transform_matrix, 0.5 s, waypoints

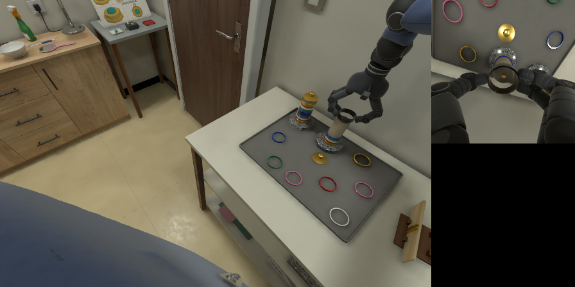R 866 44 171, 0 1 -100, -8 100 1, 52, tips 0 -38 164, 15 36 164, -15 36 164. Camera 117 46 704, 49 41 -77, 64 -77 0
matrix: -0.997 -0.082 0.001 0.866 -0.081 0.997 0.014 0.044 -0.002 0.014 -1.000 0.171; gripper: 0.052; thumb: 0.000 -0.038 0.164; index: 0.015 0.036 0.164; middle: -0.015 0.036 0.164

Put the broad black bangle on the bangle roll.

matrix: -0.997 -0.081 0.001 0.866 -0.081 0.997 0.014 0.044 -0.002 0.014 -1.000 0.114; gripper: 0.037; thumb: 0.000 -0.029 0.162; index: 0.015 0.028 0.162; middle: -0.015 0.029 0.162
